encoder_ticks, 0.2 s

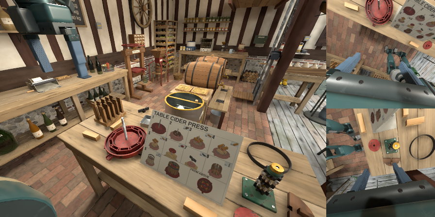R joints 137 62 -124 104 -63 89 135, 420 -307 368, 1 12 -99, 99 -14 -1, 67. L joints 4 136 18 96 140 -101 17, 333 363 536, 0 0 -100, 0 -100 0, 110. Torso joints 465. Base. Head 19 31. Camera 114 29 615, 81 28 -52, 32 -95 0
3606,2754,635,3237,1330,3060,3583,67,2097,3600,2250,3143,3639,893,2247,110,465,0,0,2048,2264,2406

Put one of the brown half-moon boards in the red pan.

3525,2803,646,3206,1277,3016,3551,37,2097,3601,2251,3141,3640,892,2246,110,463,0,0,2048,2264,2406
